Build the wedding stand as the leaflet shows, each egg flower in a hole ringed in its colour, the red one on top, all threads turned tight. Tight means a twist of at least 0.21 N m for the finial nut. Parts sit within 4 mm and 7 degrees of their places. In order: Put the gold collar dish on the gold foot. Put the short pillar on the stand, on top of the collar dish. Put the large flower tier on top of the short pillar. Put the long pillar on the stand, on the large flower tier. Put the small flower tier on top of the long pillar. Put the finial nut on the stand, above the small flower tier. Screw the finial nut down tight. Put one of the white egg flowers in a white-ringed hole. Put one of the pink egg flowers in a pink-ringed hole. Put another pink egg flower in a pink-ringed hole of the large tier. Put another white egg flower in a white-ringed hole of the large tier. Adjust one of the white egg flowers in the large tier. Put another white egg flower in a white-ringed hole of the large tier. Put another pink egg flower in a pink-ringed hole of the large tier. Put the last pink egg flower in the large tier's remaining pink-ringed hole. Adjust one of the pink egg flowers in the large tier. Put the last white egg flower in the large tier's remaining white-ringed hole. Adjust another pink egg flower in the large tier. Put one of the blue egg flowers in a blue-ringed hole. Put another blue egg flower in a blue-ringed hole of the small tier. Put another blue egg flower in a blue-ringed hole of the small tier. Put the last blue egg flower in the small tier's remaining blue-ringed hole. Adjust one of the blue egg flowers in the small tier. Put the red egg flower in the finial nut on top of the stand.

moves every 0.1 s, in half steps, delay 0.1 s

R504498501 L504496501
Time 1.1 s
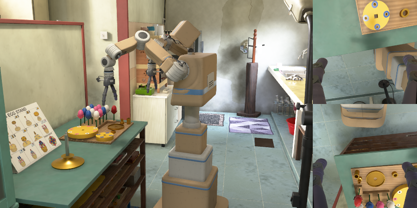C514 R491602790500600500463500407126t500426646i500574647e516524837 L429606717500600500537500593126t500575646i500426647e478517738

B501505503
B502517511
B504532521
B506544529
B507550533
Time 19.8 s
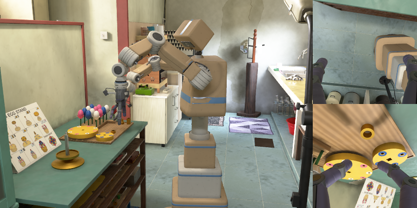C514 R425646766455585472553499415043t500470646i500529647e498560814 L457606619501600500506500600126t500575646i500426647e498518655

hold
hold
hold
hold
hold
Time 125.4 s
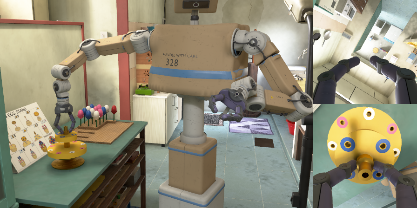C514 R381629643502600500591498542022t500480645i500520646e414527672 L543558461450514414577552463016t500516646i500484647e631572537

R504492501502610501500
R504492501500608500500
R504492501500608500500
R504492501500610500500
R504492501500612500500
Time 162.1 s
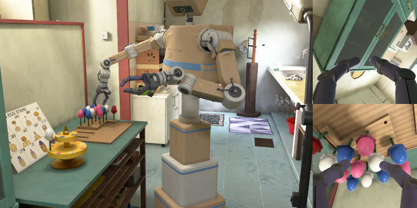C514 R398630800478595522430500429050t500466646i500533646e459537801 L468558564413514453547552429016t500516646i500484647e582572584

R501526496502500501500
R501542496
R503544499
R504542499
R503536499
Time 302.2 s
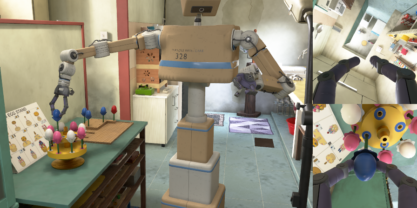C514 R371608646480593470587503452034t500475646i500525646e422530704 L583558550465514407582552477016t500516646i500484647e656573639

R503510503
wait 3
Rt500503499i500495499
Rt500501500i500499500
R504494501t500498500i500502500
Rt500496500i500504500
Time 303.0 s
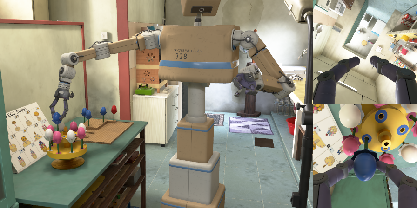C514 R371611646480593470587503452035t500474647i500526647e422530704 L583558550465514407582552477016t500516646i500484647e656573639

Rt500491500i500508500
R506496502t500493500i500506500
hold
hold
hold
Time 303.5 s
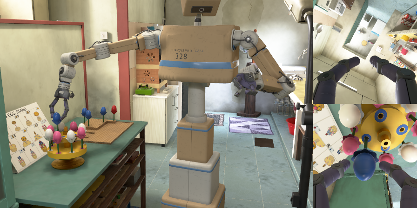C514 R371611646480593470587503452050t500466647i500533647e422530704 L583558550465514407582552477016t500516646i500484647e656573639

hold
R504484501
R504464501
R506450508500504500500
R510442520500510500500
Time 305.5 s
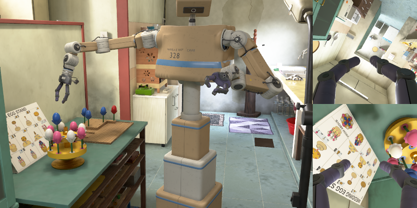C514 R360599706473593477569502428050t500467647i500533647e417525766 L545559565448514416576552461016t500516646i500484647e631573639

B469464428
B470465431
B472467434
B477472445
B482478456
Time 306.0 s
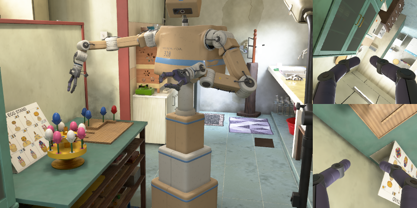C514 R358599779468593484549502413050t500467647i500533647e428526819 L501558596428513432564552443016t500516646i500484647e605572644

B487484469
B493492484
hold
hold
hold
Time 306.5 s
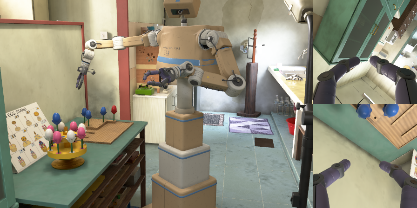C514 R361599801467593487542502409050t500467647i500533647e433526832 L490559606423514438559552438016t500516646i500484647e598572646

hold
hold
hold
hold
hold
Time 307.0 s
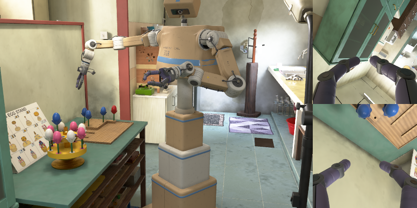C514 R361599801467593487542502409050t500467647i500533647e433526832 L490558606423514438559552438016t500516646i500484647e598573646

R509518503500504500500
R516544510500506500500
R522570516498510499500
R525588519498514499500
R527594520497516501500
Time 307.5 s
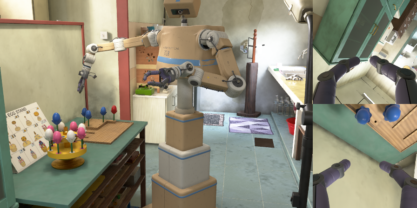C514 R364611803467594488536501407050t500467647i500533647e435532834 L490558606423514438559552438016t500516646i500484647e598573646

R526586517497514501500
R523566514499510502500
R516544510499506502500
R509520505
R506502502500502500500
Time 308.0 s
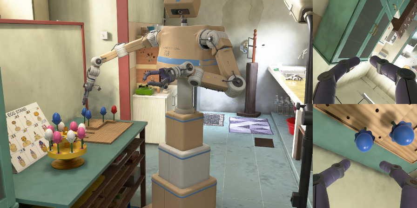C514 R369630807466593490527500404050t500467647i500533647e437539834 L490558606423514438559552438016t500516646i500484647e598572646

hold
R503496499
hold
R503500499
R504516501500502500500
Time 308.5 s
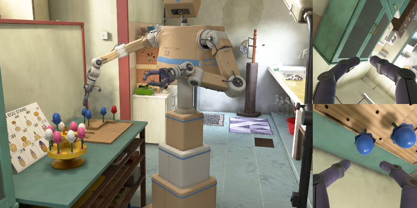C514 R369630807466593491527500404050t500467647i500533647e437539834 L490558606423514438559552438016t500516646i500484647e598573646

R506534502500504500500
R504544501
R502544501
R504540499
R504530499
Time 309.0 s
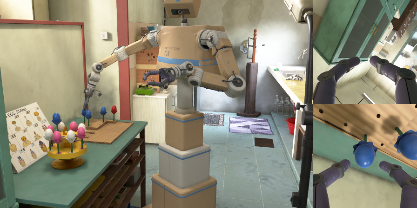C514 R369641807466594491525500403050t500467647i500533647e437546828 L490558606423514438559552438016t500516646i500484647e598573646

R504516499
hold
hold
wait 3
R502496501
hold
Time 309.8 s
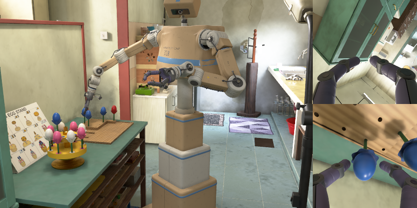C514 R369645807466594491525500403050t500467647i500533647e437547826 L490558606423514438559552438016t500516646i500484647e598573646

R502496501
hold
hold
Rt500507500i500494500
Rt500513500i500488500
Rt500513500i500488500
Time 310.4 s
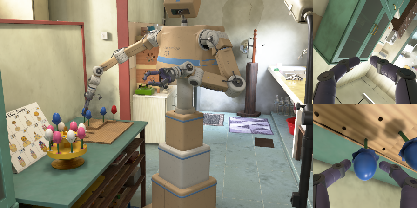C514 R369645807466594491525500403039t500473647i500528647e437547826 L490558606423514438559552438016t500516646i500484647e598573646

Rt500506500i500490500
Rt500503498i500496498
Rt500506497i500490496
R504494501t500507497
R504472501t500508498
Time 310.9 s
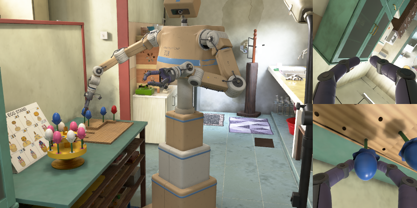C514 R369644807466594491525500403033t500476646i500526646e437547826 L490558606423514438559552438016t500516646i500484647e598573646

R503446497
R497422484500492500500
R488406468501484498500
R480400447501478498500
R477402431501474496500
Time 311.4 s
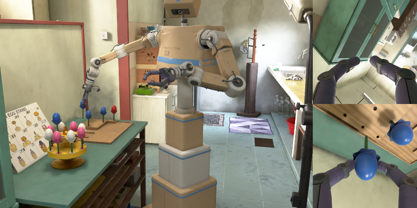C514 R366625801467594488534500406033t500477646i500526646e435537831 L490558606423514438559552438016t500516646i500484647e598573646

R490402423503474497500
R509402423503474497500
R536404430501474498500
R560412436501474498500e497462509
R567422447501476496500e496464505
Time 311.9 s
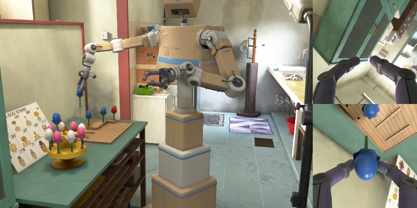C514 R371600782472594483556501417033t500477646i500526646e431527828 L490558606423514438559552438016t500516646i500484647e598573646

R565430452501478496500e496464501
R553448463501484496500e496464499
R538466475501490496500e496472494
R519480487501494498500
R508492496
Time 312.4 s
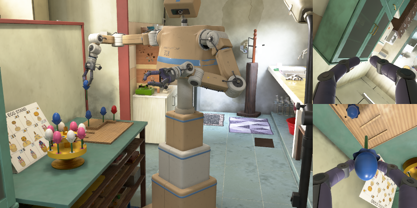C514 R382588773475595481566502425033t500477646i500526646e431520829 L490558606423514438559552438016t500516646i500484647e598573646

hold
hold
hold
B504505504
B510513510
B517522517
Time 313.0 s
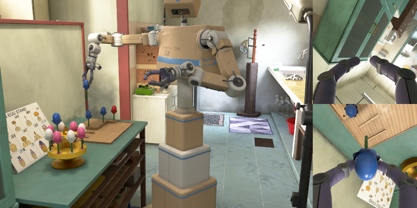C514 R382588769476595480567501426033t500477646i500526646e430520824 L492558603424513437560552439016t500516646i500484647e600572643

B523531524
B529538530
B533544535
B536549539
B538551541
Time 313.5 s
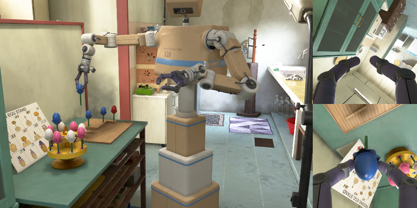C514 R382588722479595477576501434033t500477646i500526646e422520783 L510559570432514428567552447016t500516646i500484647e613572624

B540554543
B539553541
B536550538
B533546536
B529539531
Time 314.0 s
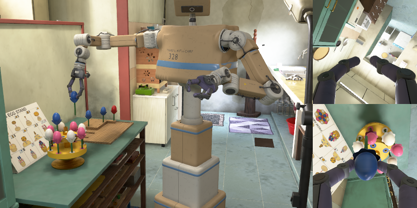C514 R389588664482595475584502446033t500477646i500526646e420520732 L539559533443514419574552457016t500516646i500484647e632573602

B525532526
B518523519
B511514511
hold
hold
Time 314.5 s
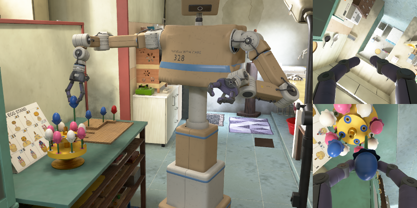C514 R395588641484595474587502451033t500477646i500526646e421520711 L552559519448514416576552461016t500516646i500484647e640573594

hold
hold
hold
hold
R504496501
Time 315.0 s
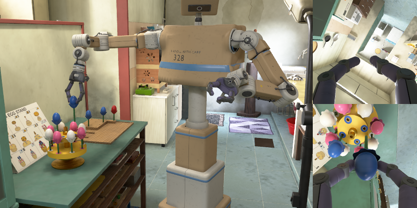C514 R394588642484595474587501451033t500477646i500526646e421520710 L551559520448514416576552461016t500516646i500484647e640573594

hold
hold
hold
R497498497500508500500
R490498492500518500500e499492478
